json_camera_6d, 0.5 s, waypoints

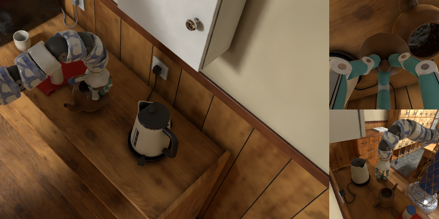R -251 -62 1520, -10 53 84, 11 -83 54, 15, tips 0 -15 147, 14 8 147, -13 7 146. Camera 1459, 10 -53 -84
{"arm": {"position": [-0.251, -0.062, 1.520], "rotation": [-0.989, -0.144, -0.026, 0.107, -0.834, 0.542], "gripper": 0.015, "thumb": [0.000, -0.015, 0.147], "index": [0.014, 0.008, 0.147], "middle": [-0.013, 0.007, 0.146]}}

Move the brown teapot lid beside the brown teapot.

{"arm": {"position": [-0.263, 0.007, 1.505], "rotation": [-0.989, -0.143, -0.026, 0.106, -0.833, 0.543], "gripper": 0.001, "thumb": [0.001, -0.006, 0.142], "index": [0.003, -0.001, 0.141], "middle": [-0.005, 0.001, 0.142]}}
